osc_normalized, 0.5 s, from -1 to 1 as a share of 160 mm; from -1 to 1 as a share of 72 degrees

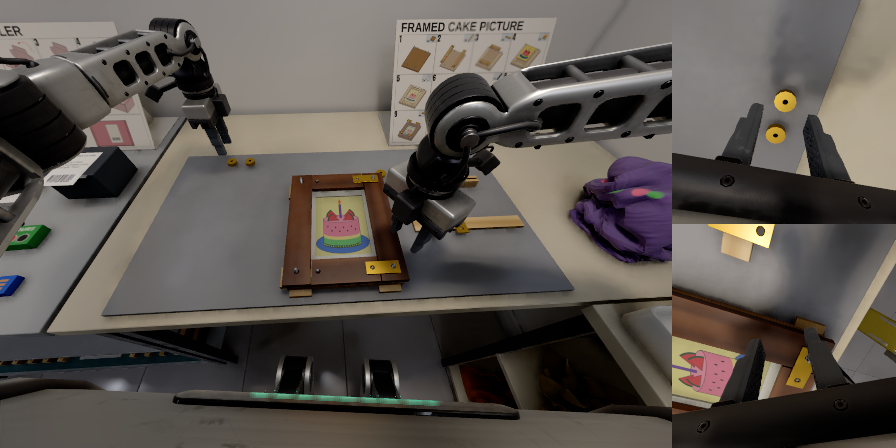R 336 -112 85, -1 0 -100, -80 -60 0, 39. L 607 306 75, 0 0 -100, 100 10 0, 40. Base. Head 2 53. Camera 114 3 407, 60 2 -80, 4 -100 0

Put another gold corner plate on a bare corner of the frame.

[0.169, -0.167, 0.000, 0.002, -0.004, 0.286, 0.29, 0.005, 0.000, -0.022, 0.000, 0.000, 0.000, 0.27, 0.000, 0.000, 0.000, 0.000, 0.000]
